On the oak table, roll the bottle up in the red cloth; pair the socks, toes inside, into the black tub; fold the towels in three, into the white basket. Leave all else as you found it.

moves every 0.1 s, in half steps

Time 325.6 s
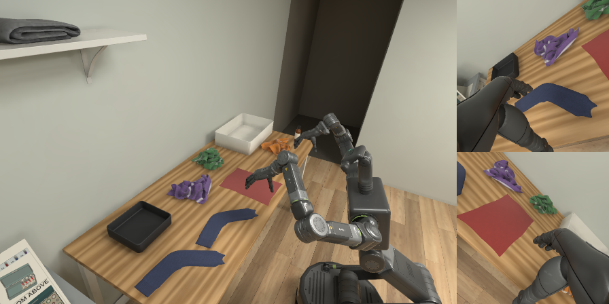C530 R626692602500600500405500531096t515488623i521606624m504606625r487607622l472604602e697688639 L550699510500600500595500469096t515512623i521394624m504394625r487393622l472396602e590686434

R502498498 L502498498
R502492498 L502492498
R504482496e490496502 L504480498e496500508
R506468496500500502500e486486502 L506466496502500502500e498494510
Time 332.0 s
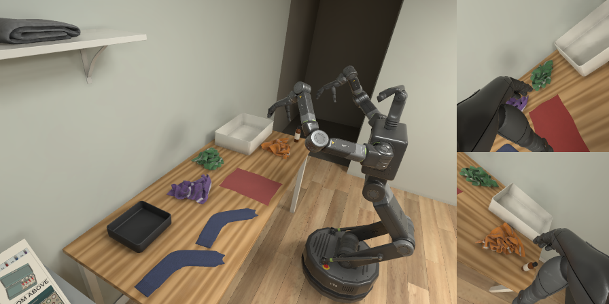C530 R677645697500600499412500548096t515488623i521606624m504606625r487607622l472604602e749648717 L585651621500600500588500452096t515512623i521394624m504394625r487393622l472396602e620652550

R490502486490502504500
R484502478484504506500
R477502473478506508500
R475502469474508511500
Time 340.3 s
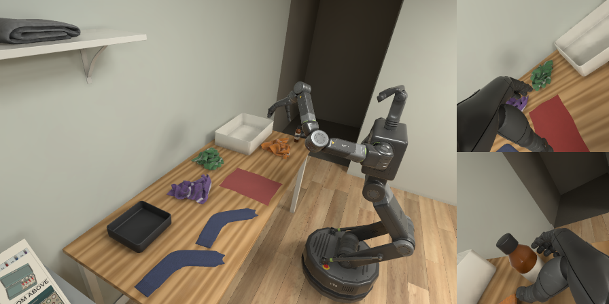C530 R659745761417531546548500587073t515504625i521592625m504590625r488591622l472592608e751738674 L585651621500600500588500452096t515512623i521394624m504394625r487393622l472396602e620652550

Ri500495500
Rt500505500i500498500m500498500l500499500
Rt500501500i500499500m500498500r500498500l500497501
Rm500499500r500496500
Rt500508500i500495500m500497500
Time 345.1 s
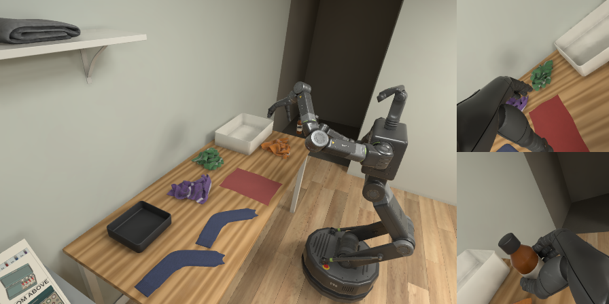C530 R658722755418543537536488593033t515520624i521566625m503568626r488570621l472563609e757732685 L585651621500600500588500452096t515512623i521394624m504394625r487393622l472396602e620652550

R493472460507480472500e523468539
R493474458509478470500
R491474454509476468500
R489478452509476468500
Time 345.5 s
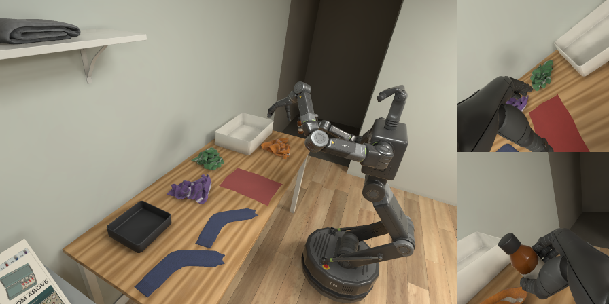C530 R656718747423557528518477596033t515520624i521566625m503568626r488570621l472563609e761726692 L585651621500600500588500452096t515512623i521394624m504394625r487393622l472396602e620652550

R489478450509476468500
R487482450509476468500
R487482448509476468500
R489486448509476470500e493468528
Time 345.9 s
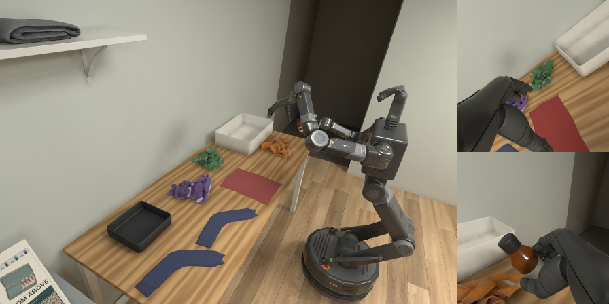C530 R654716737433571521498470595033t515520624i521566625m503568626r488570621l472563609e760720697 L585651621500600500588500452096t515512623i521394624m504394625r487393622l472396602e620652550

R489488446509478472500e491472526
R489490448509478472500
R487492446507480474500
R485494442507480474500
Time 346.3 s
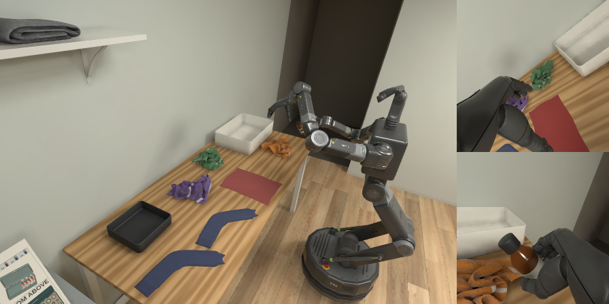C530 R652716727445582517479467592033t515519624i521566625m503568626r488570621l472563609e758715702 L585651621500600500588500452096t515512623i521394624m504394625r487393622l472396602e620652550

R483500434507480474500
R480502430507480472500
R480504424507480472500
R478504420509480472500
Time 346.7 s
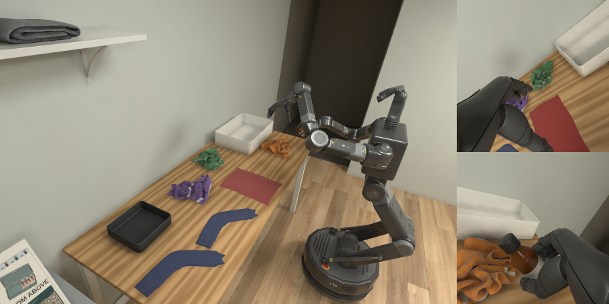C530 R648717714458590515461468586033t515519624i521566625m503568626r488570621l472563609e750715702 L585651621500600500588500452096t515512623i521394624m504394625r487393622l472396602e620652550

R476508417509478472500e442498493
R474510413509478472500t501521495m501491497e436496489
R474512411507478472500e432498486
R476514409507480472500e428500480
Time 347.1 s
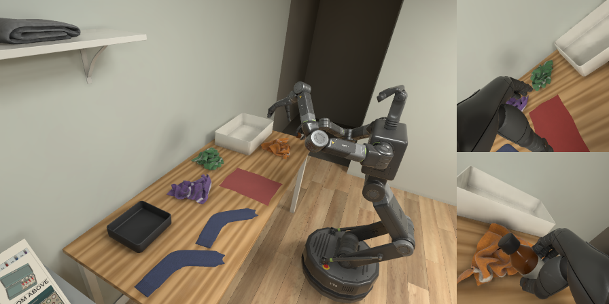C530 R644720698474595515443472577033t515519624i521566625m504568626r488570621l472563609e738714700 L585651621500600500588500452096t515512623i521394624m504394625r487393622l472396602e620652550

R476514409507480472500
R474514407507478472500
R474514409507478472500
R474516411507480474500
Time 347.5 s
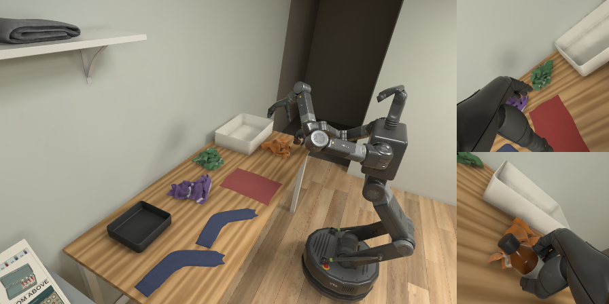C530 R639724680490598518429480567033t515519624i521566625m504568626r488570621l472563609e724715695 L584651621500600500588500452096t515512623i521394624m504394625r487393622l472396602e620652550

R476516413507482474500
R476516415507482476500
R478514420508482478500e437490459
R478512426506484478500e443488461
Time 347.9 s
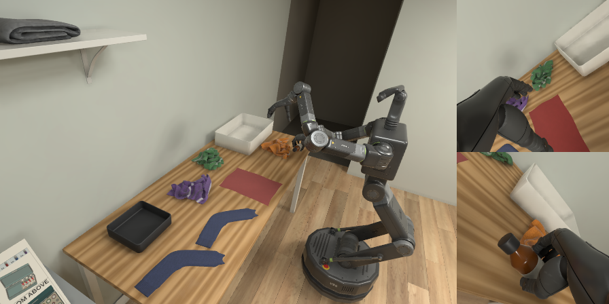C530 R635727665503597522419489557033t515519624i521566625m504568626r488570621l472563609e711714686 L584651621500600500588500452096t515512623i521394624m504394625r487393622l472396602e620652550

R482512432506486480500e449488461
R485510436506486482500
R487510444504488484500
R489506454504490488500
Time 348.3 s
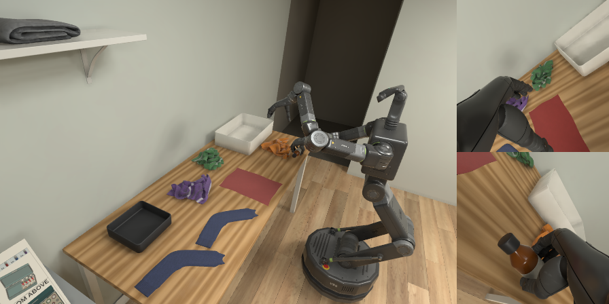C530 R632730653513596526414498550033t515519624i521566625m504568626r488570621l472563609e702712679 L584651621500600500588500452096t515512623i521394624m504394625r487393622l472396602e620652550

R493502472502494492500
hold
hold
hold
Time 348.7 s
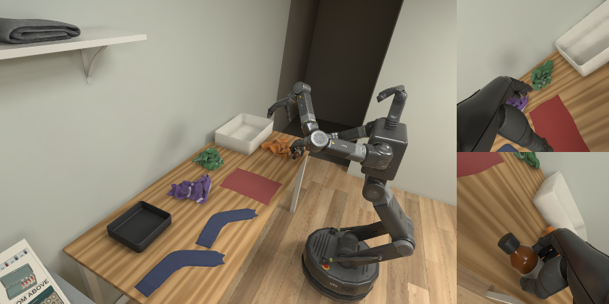C530 R631730651515595527413500549033t515520624i521566625m504568626r488570621l472563609e700712676 L584651621500600500588500452096t515512623i521394624m504394625r487393622l472396602e620652550

hold
hold
R504498502
hold
hold
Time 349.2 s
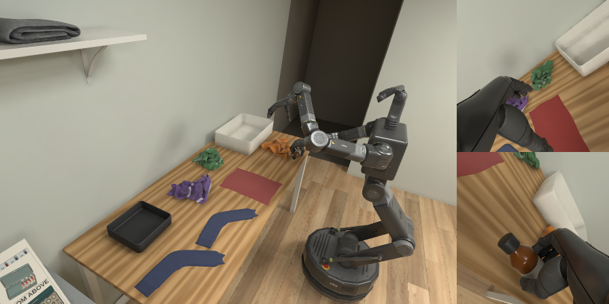C530 R631730651515595527413500549033t515520624i521566625m504568626r488570621l472563609e700712677 L584651621500600500588500452096t515512623i521394624m504394625r487393622l472396602e620652550

hold
hold
B502505500
B506513500
B510524500
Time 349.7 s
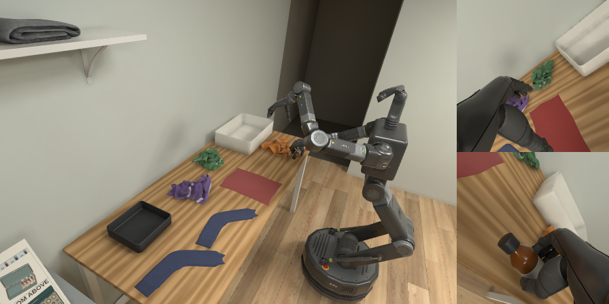C530 R630730651514595527413500549033t515519624i521566625m504568626r488570621l472563609e698712675 L584651620500600500588500452096t515512623i521394624m504394625r487393622l472396602e618652548

B514533500
B518542500
Rt499521495 B521549501
B523555501
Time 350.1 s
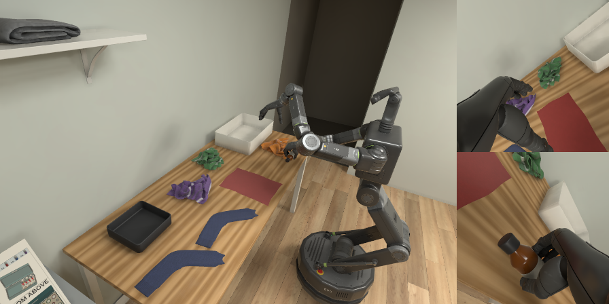C530 R615730639515595527413500548033t515519624i521566625m504568626r488570621l472563609e684712664 L568651608500600500588500452096t515512623i521394624m504394625r487393622l472396602e604652537

B525559501
B527562500
B528564500
B528564500
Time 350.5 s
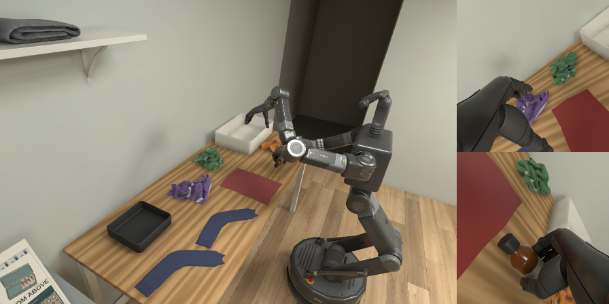C530 R593730622515595527412500548033t515520624i521566625m504568626r488570621l472563609e662712647 L546651591500600500588500452096t515512623i521394624m504394625r487393622l472396602e582652520

B527562501
B525559501
B522553501
B520547500
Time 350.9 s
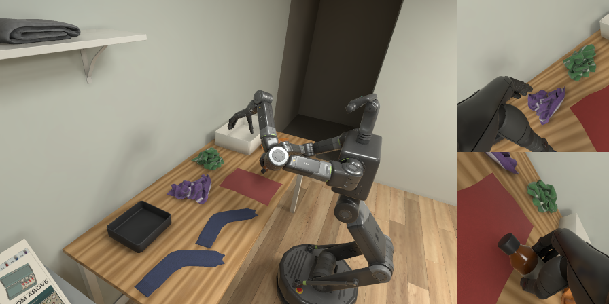C530 R571730604515595527412500548033t515520624i521566625m504568626r488570621l472563609e640712630 L524651573500600500588500452096t515512623i521394624m504394625r487393622l472396602e561652503

B517540500
B513532500
B509522500
B506512500
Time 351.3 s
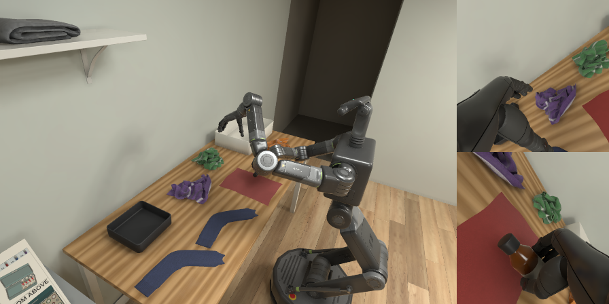C530 R559730595515595527412500548033t515520624i521566625m504568626r488570621l472563609e629712621 L512651564500600500588500452096t515512623i521394624m504394625r487393622l472396602e549652493

hold
hold
Rt501521495
hold
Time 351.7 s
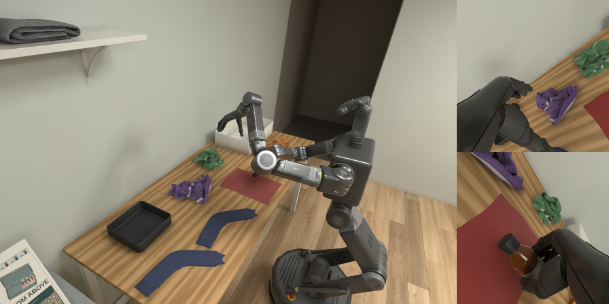C530 R559730595515595527412500548033t515520624i521566625m504568626r488570621l472563609e628712620 L513651564500600500588500452096t515512623i521394624m504394625r487393622l472396602e548652493

hold
hold
hold
hold
